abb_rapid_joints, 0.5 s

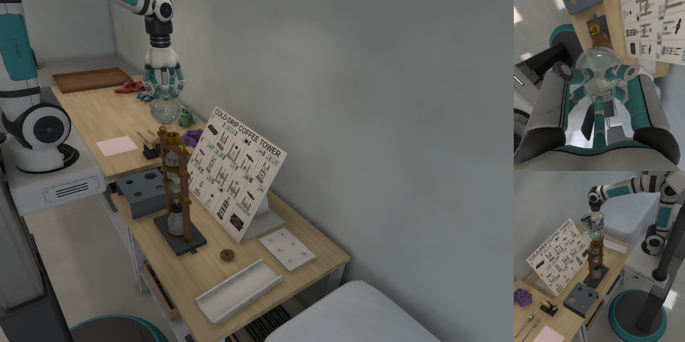R joints -15 -6 120 0 66 87, 433 106 607, 0 1 -100, 31 -95 -1, 43, tips 0 -28 146, 28 -9 147, 17 24 146, -17 24 146, -28 -9 146. Torso joints 882. Base. Camera 20 -925 1012, 52 66 -54, 81 -59 6
MoveAbsJ [-15.5,-6.4,119.8,0.4,66.4,87.4], vmax, fine, tool0;
g_MoveTo 42.5;
Set_thumb [0.0,-28.1,146.1];
Set_index [27.5,-8.8,146.6];
Set_middle [17.5,24.4,146.3];
Set_ring [-17.1,24.3,145.8];
Set_little [-28.1,-9.0,146.3];
Set_torso [881.9];
Set_base [0.0,0.0,0.0];

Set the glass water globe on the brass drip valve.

MoveAbsJ [-14.4,-4.9,119.9,0.0,64.7,86.5], vmax, fine, tool0;
g_MoveTo 27.6;
Set_thumb [0.0,-6.6,135.7];
Set_index [-1.5,2.2,128.6];
Set_middle [1.2,-2.4,129.3];
Set_ring [-2.2,0.3,129.8];
Set_little [1.7,-0.7,129.3];
Set_base [0.0,-0.2,0.0];
